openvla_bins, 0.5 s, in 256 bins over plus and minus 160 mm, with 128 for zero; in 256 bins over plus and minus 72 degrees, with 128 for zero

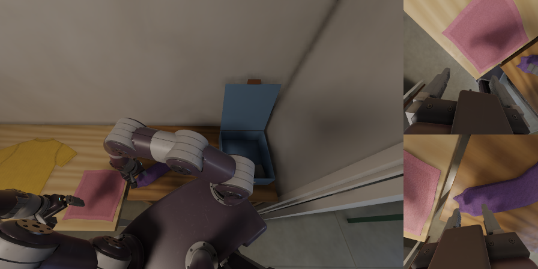R -328 222 818, 1 53 85, 80 -51 31, 50. L -538 309 619, 1 53 85, 80 -51 31, 94. Base. Head -33 58. Camera 872, 0 -53 -85

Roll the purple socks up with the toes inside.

128 143 157 128 128 128 136 128 128 128 128 128 128 255 128 128 128 128 128
